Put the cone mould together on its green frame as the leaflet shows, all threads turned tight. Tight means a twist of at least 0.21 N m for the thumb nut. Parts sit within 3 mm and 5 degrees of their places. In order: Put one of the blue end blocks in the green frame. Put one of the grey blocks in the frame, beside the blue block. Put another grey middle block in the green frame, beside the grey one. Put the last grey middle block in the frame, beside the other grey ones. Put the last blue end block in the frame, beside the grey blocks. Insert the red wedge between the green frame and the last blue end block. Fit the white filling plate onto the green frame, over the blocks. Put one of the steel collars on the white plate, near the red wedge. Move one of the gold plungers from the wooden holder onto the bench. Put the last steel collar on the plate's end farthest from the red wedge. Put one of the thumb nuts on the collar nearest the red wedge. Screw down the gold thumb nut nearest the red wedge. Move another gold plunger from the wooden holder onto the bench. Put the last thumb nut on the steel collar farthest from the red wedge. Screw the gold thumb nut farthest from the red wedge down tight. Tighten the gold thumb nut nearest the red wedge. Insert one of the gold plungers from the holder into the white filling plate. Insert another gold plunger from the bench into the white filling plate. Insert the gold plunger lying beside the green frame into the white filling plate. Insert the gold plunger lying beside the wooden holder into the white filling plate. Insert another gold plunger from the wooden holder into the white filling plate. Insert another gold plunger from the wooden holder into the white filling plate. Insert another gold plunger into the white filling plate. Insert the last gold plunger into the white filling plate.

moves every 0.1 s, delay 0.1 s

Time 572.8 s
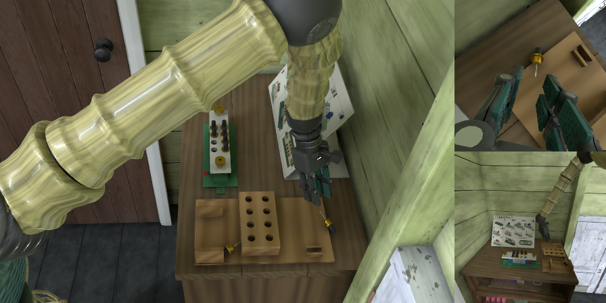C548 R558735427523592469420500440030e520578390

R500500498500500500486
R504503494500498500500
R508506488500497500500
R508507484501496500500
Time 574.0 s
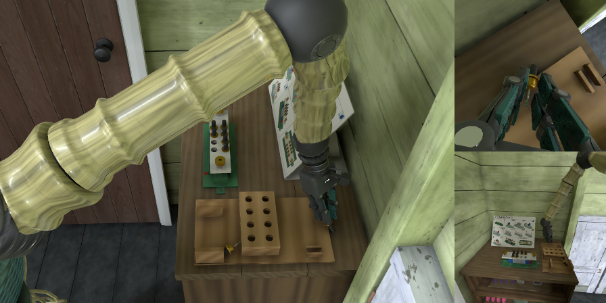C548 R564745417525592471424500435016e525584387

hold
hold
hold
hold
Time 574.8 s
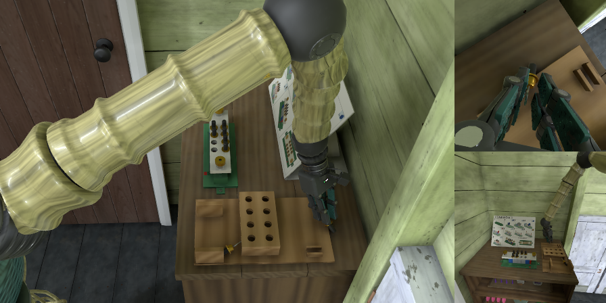C548 R563745418525592471424500435016e524584388

hold
hold
hold
R499499500
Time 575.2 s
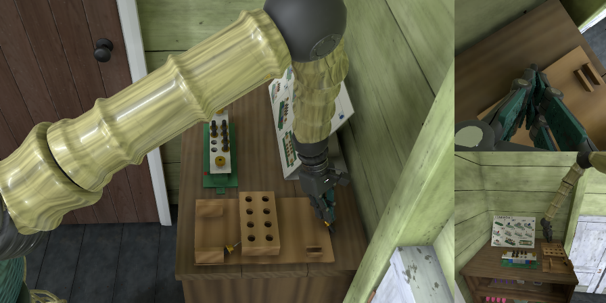C548 R563745418525592471424500435002e524584388

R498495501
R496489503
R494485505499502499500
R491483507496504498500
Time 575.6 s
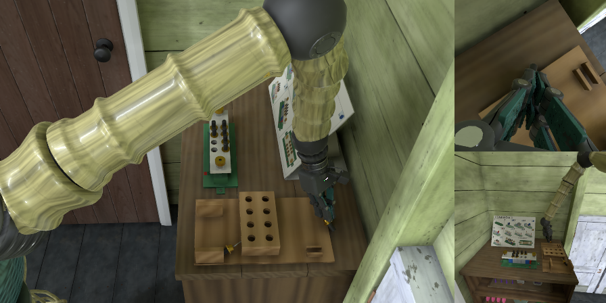C548 R563743418525592471424500435002e524583387

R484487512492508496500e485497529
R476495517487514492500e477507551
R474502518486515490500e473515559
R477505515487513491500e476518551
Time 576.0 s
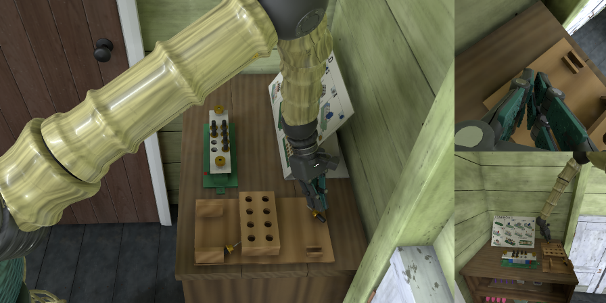C548 R556738423527587458417499445003e517581400

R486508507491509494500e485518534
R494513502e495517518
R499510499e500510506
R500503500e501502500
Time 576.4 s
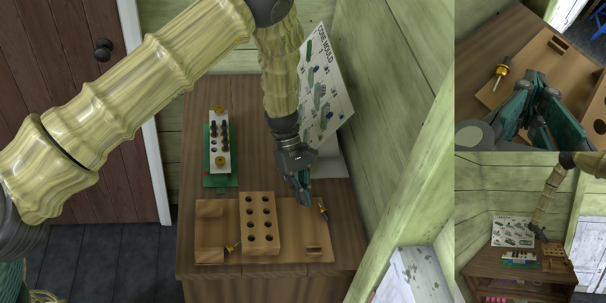C548 R550742427527578443410500457000e511589415

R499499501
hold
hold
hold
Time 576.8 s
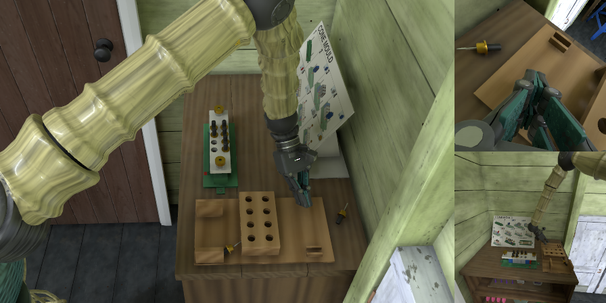C548 R550743427527578443410500456000e511590416

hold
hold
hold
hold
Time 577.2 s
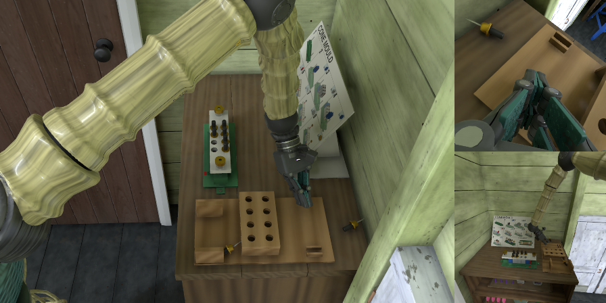C548 R550743427527578443410500456000e511590415

hold
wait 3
R501499498503504498536
R503499495508509495500
R507498489515517492500
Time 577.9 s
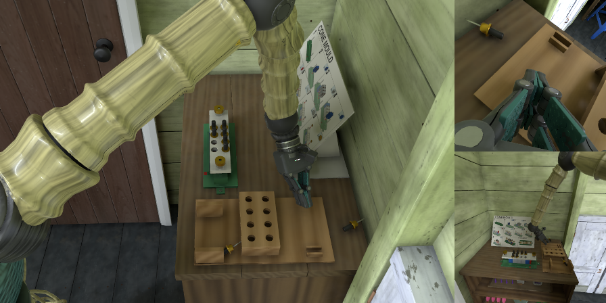C548 R550743427527578444409501458000e511589415

R512496484520524489500
R516495480524530488500e512479466
R517495477525534489500e513479461
R518496475525536492500
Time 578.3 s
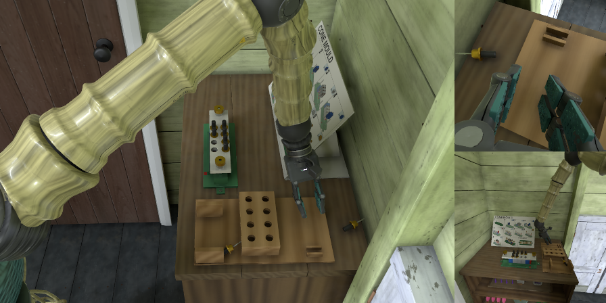C548 R555742421523588458403523494036e514582405

R519495475525537494500
R519495475524538496500
R519494476522537498500
R516495478520536501500e519496441
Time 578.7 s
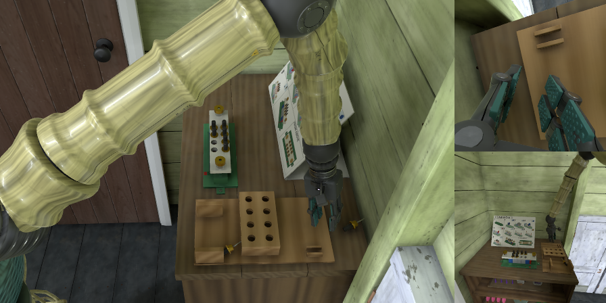C548 R563740410516597482419524554036e520575386

R513496482518533502500e518500440
R509498488513524502500e513503455
R505498494508515502500e507503472
R501498498503507501500
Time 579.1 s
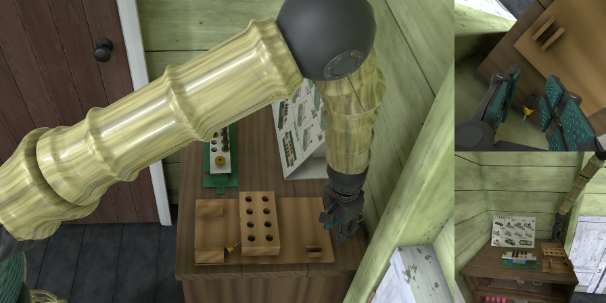C548 R569739402510599502453503588036e527574363

R498498500501502500500
hold
R498498501
R499499502500500500484
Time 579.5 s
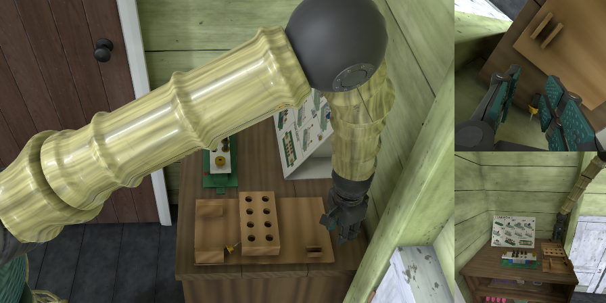C548 R570739401509599505459500591036e527573360

R502504507500499500500
R506509513
R509515519499498500500
R512520520
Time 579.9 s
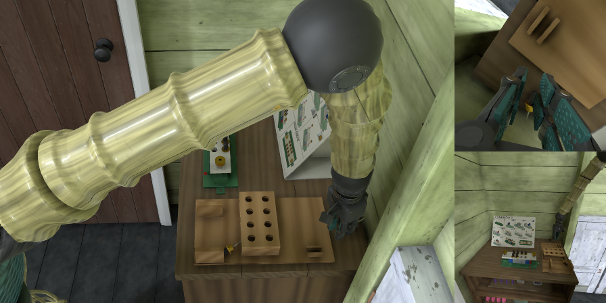C548 R571740405510599505458500591020e528576361

R509524513500499500500
R504523506
R500516501
R499508501
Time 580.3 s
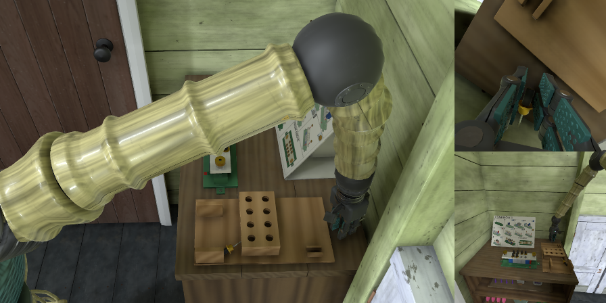C548 R575750410509600504457500590020e532586367

R497503501
hold
hold
hold
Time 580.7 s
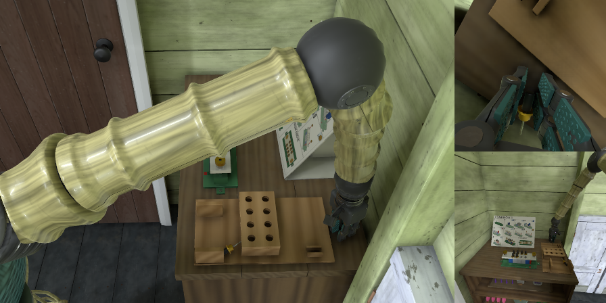C548 R575752410509599504457500590020e532587368

R499500499500500500488
hold
hold
hold
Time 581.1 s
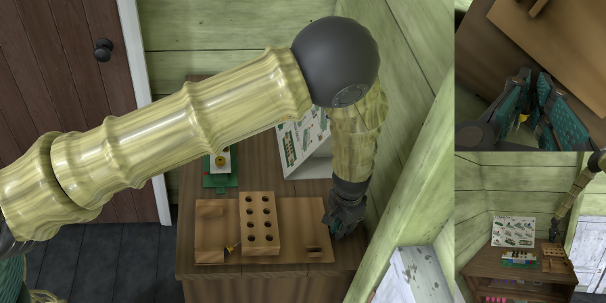C548 R574752411509599504457500590012e532588368

R500500500
R500493500e499495495
R498485500499499500490e497489494
R495479501496495499500e492482503
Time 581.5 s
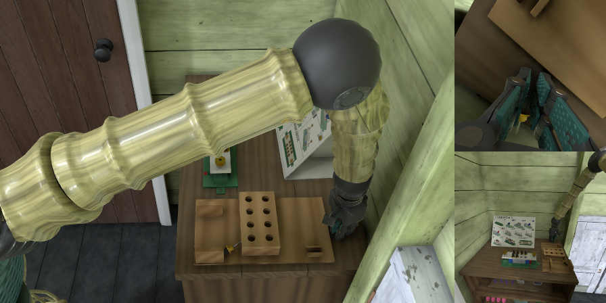C548 R575751410509600504456500590012e532588366

R489478505491489499500e488482519
R478478514483481500500
R468479522476474500500e473485561
R461479527472471498500e466489571
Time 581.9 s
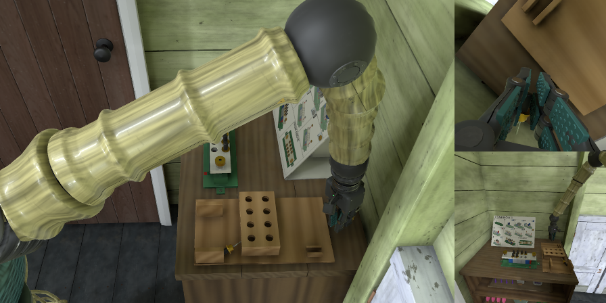C548 R571743413509599493443511581012e527580374

R457479528471470497500e462494571
R456478529472471497500e465500562
R457478529472471496500e464503558
R459480529472471495500e466507551
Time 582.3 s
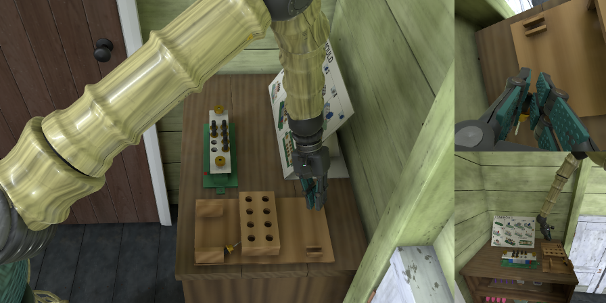C548 R555735424522589460417538540012e511575404

R461482529473472494500e460509552
R465483527474473494500e455508552
R465482525474473493500e446507553
R461480527474472491500e436508554
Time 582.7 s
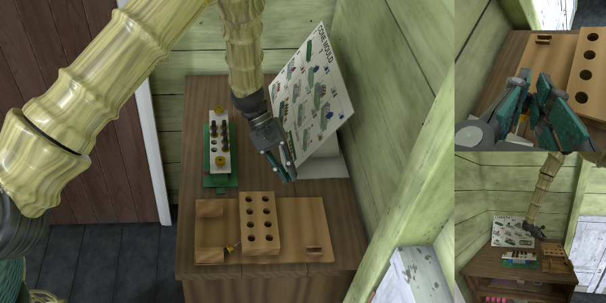C548 R538726437549566443415550485012e493577427

R457479529475471489500e427510553
R457479529476470488500e423511548
R460482528477470488500e422513541
R463485527478470488500e423516535
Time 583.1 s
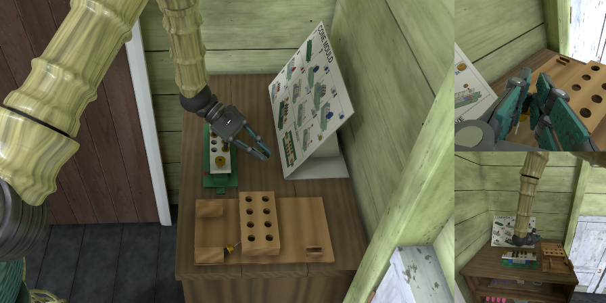C548 R521717449580536452440545434012e464580449

R462487527480470487500e424519529
R461489528482470486500e437520522
R462493527483469486500e471520513
R466498525486468486500e489522510
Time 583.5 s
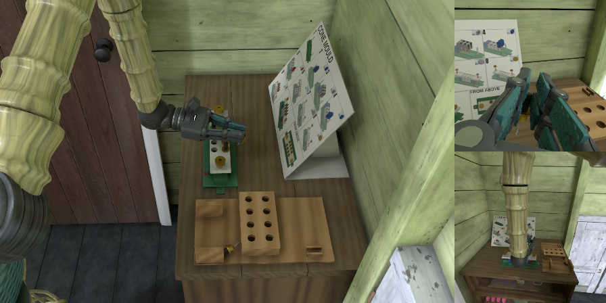C548 R505711461598509485483527405012e434587462

R469504523488467487500e490527511
R472510521491469488500e480534513
R477516516493473490500e479538513
R486521510496481493500e501537509
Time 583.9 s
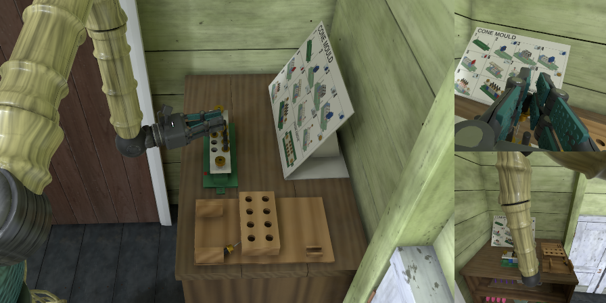C548 R491712472595492531532507405012e427598466

R496521503498490497500e515527505
R503515499e512517502
R502506499
hold
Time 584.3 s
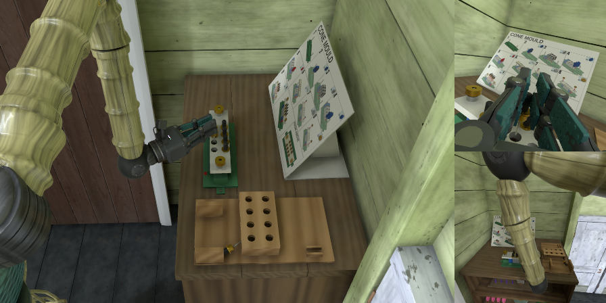C548 R488720474587488549549500413012e428610469

hold
hold
hold
hold
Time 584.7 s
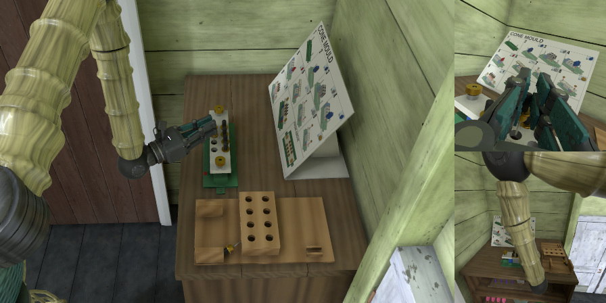C548 R488720474587488548549500413012e429610469

R500500500
hold
hold
hold
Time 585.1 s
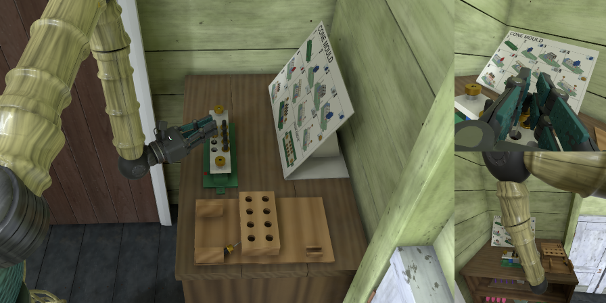C548 R488720474587488548549500413012e429610469

hold
R500500500
R500502500
R500504500
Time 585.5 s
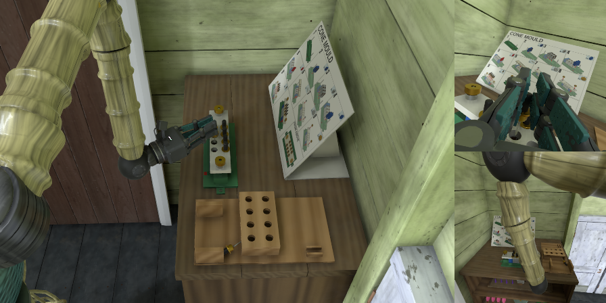C548 R488720474587488548549500413012e429610469

R500505500
R500506500
R500506500
R500506500
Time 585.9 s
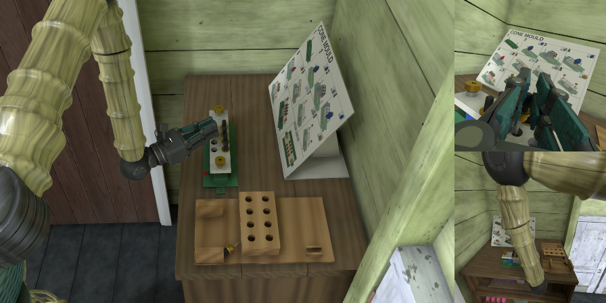C548 R488723475587488548549500413012e429613469

R500505500
R499505500
R499505500
R500505500
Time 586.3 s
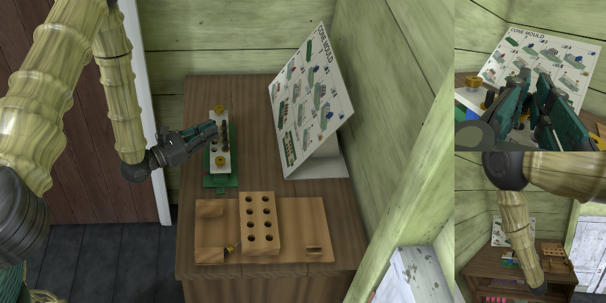C548 R488725475587488548549500413012e429615470

R500506500e505507500
R500506499
R500505499
R500500500
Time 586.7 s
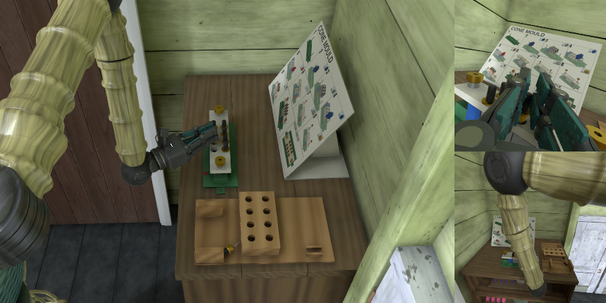C548 R488727475587487548549500413012e430618470

hold
hold
hold
hold
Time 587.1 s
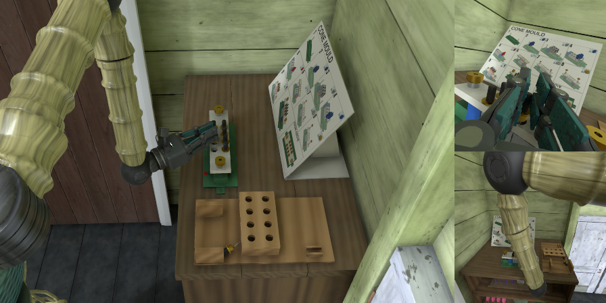C548 R488727475587488548549500413012e430617470

hold
R499500499
R497499499
R496500498
R498502499500500499500
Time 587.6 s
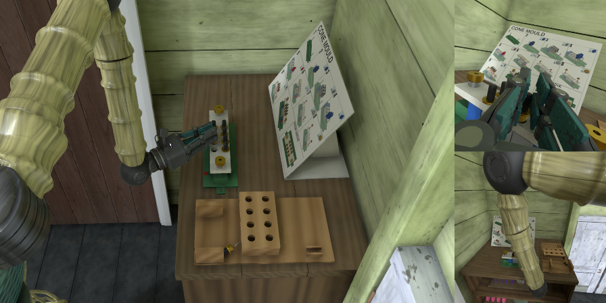C548 R487727474587488548549500413012e430617470

R499505500
R500505500
R500505500
R500505500
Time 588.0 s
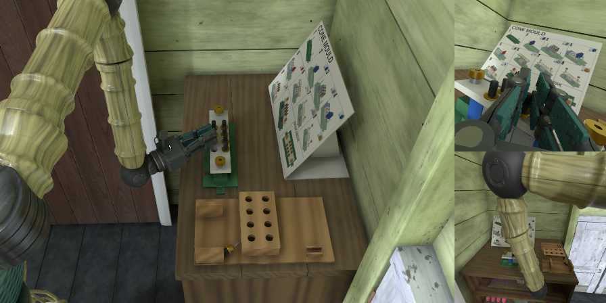C548 R487729474587487548549499413012e429619470

R499504499
hold
hold
R500500500
R500500500500500500500
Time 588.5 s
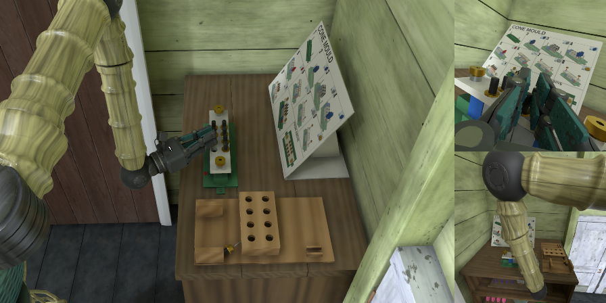C548 R487730474586487548549499413012e429621471

hold
hold
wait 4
R500500500500500500518
hold
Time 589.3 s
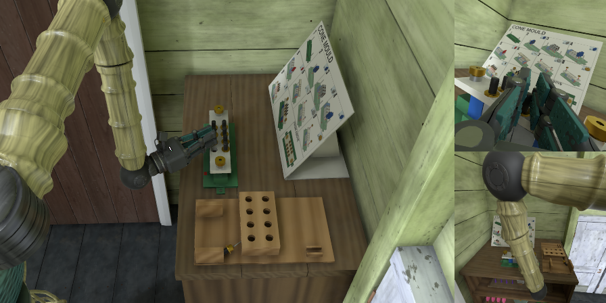C548 R487730474586487548549499413012e429621471

hold
hold
R498499499
R492499495
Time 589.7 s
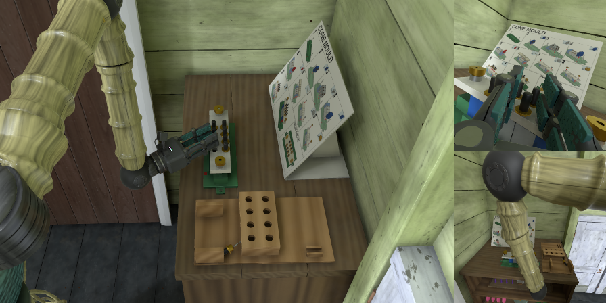C548 R487730474586487548549499413030e429621471

R485499490500500502500
R479494482500500508500e499483498
R480486475501499515500e508466494
R492478471503500525500e528443485
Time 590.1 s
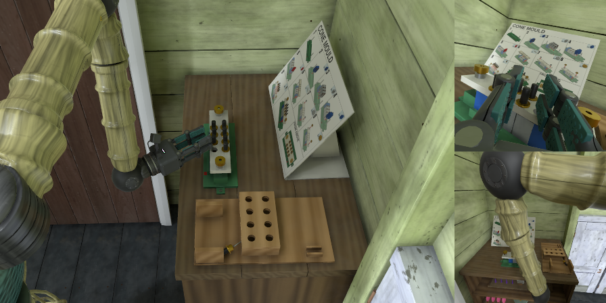C548 R481729470587491549549502413030e427618470

R506473472505501533500
R514475477506503535500e550420465
R517482482507505534500e555427458
R516488486506507532500e552437454
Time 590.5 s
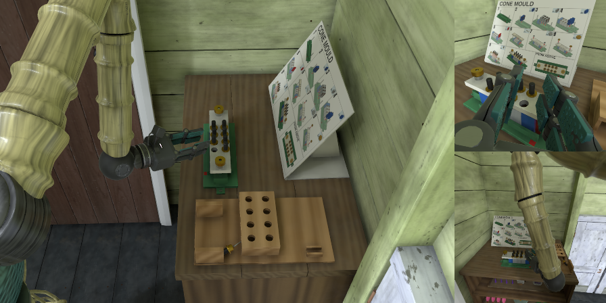C548 R482720459584525548541528413030e443590460

R516493487505508530500e543445454
R516497488504509529500e549453449
R514500486504512529500
R514503483503514529500
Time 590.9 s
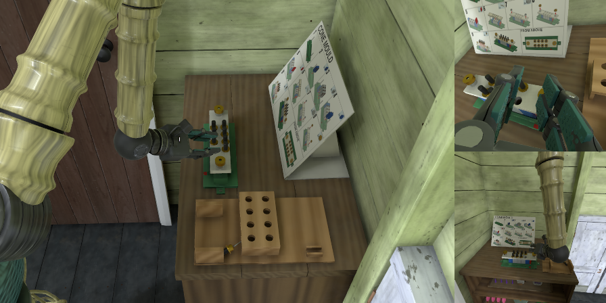C548 R488717453571556543513549414030e464567440

R515506480503515529500e558477436
R514509474502519530500e553482435
R513511468500523532500e553488430
R513513460498526532500e546492433
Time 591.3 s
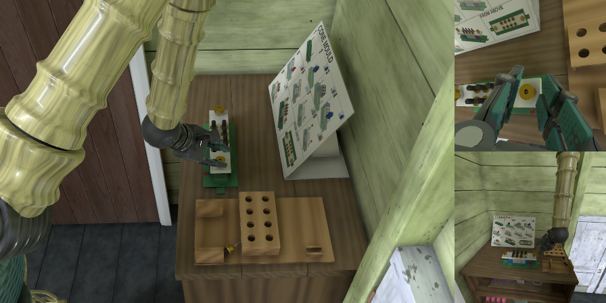C548 R494720444550580532470551419030e489557413

R513515454496528531500e531494446
R511516449493531530500e511493470
R509515447491533528500e489491503
R508512448489534524500e469493541
